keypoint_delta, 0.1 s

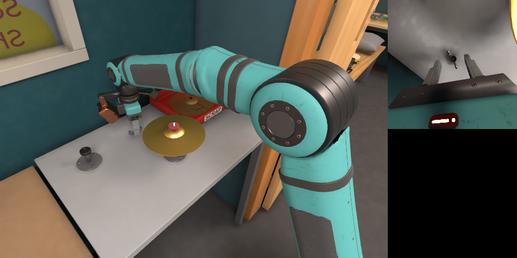R -207 553 671, 0 100 0, 42 0 -91, 55. Camera 587, 1 64 77, 100 -2 0

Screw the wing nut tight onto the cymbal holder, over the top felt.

R501520499499499501499500501
